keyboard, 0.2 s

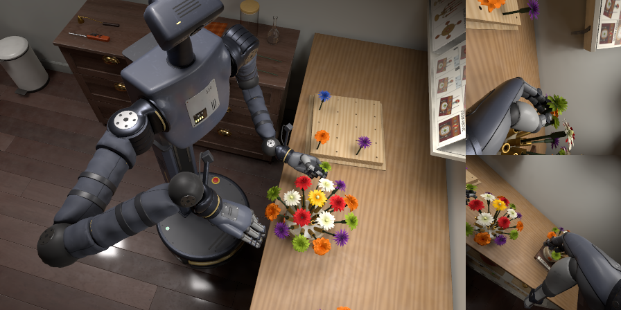R 1 838 318, 0 100 -1, 98 0 -20, 96, tips 15 -12 123, 21 106 124, 4 106 125, -13 107 122, -28 104 102. L 304 1090 610, 39 -36 -85, -86 -48 -19, 2, tips 15 -37 124, 24 -54 125, 6 -55 125, -10 -43 56, -22 -42 51. Base. Camera 2076, -1 84 54, 100 1 0

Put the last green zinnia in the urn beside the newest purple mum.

L> a1 f4 s3 x2
